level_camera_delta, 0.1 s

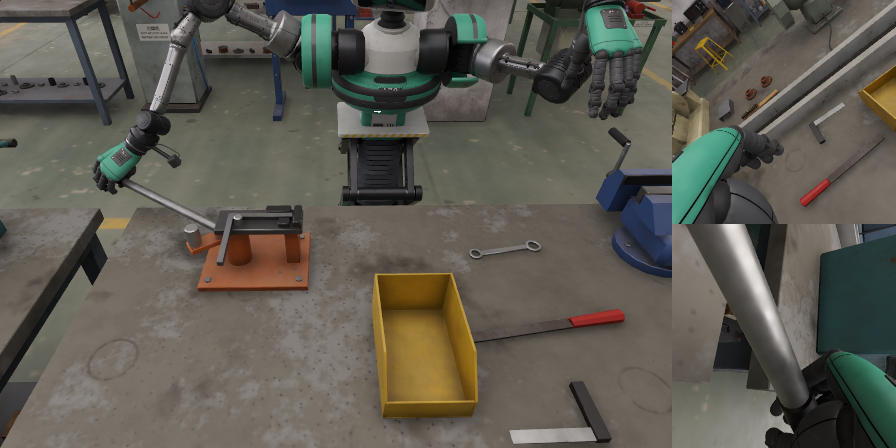R -592 657 958, -46 82 34, -55 4 -84, 10, tips 15 35 124, 21 60 126, 4 60 125, -12 60 121, -28 63 109. L 421 295 703, 0 100 0, -2 0 100, 96, tips 15 12 123, 21 -106 124, 4 -106 125, -13 -107 122, -28 -104 102. Camera 707, 0 64 77, 100 0 0

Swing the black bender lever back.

R537502532500510488501t500500500i500500500m500500500r499500501l501499500 L500499500
